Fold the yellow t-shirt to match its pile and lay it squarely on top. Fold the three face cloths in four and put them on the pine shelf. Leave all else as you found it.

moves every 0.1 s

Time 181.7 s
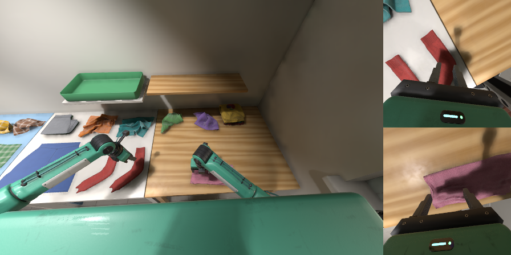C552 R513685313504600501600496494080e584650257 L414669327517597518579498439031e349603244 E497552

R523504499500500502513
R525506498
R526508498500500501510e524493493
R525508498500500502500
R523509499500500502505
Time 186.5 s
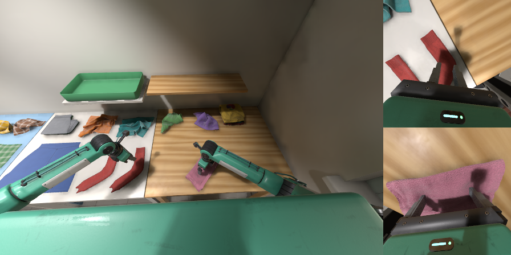C552 R520695325500600500560500580110e598639274 L414669327517597518579498439031e349603244 E497552

R493501498500484501500
R494501497500484500500
R494501498500484500500
R493501497500484500500
R493501497500484500500
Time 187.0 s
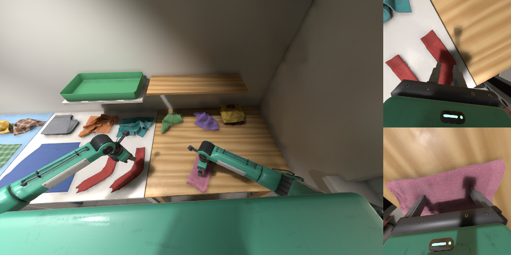C552 R516695324500600500533500595110e597637279 L414669327517597518579498439031e349603244 E497552

R493501497500484501500
R493501497500484501500
R494501496500485500500
R494501494500486500500
R494501490500488500500
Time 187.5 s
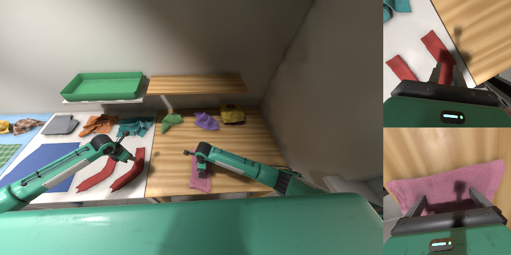C552 R513695323500600500507500600110e596636283 L414669327517597518579498439031e349603244 E497552

R495501484500490500500
R497501479500492500500
R498501478500494500500
R498501481500496500500
R499501487499498500500
